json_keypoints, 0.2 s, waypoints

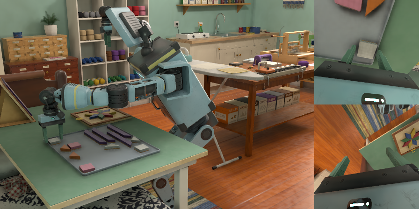R 293 -403 1196, 0 0 -100, 0 100 0, 110. L 678 293 848, 0 0 -100, 95 31 0, 61. Base. Camera 646 1889 1455, -28 -92 -28, -96 29 -1
{"right": {"points": [292.6, -402.9, 1315.9, 292.8, -467.8, 1195.9, 292.8, -337.8, 1195.9]}, "left": {"points": [677.8, 292.7, 968.2, 716.0, 305.4, 848.2, 639.2, 280.4, 848.2]}, "base": [0.0, 0.0, 0.000]}

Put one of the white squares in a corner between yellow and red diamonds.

{"right": {"points": [292.5, -402.8, 1315.7, 292.7, -467.7, 1195.7, 292.7, -337.7, 1195.7]}, "left": {"points": [677.3, 292.7, 968.9, 708.1, 302.7, 849.1, 647.2, 283.5, 848.8]}, "base": [0.1, -0.5, 0.000]}
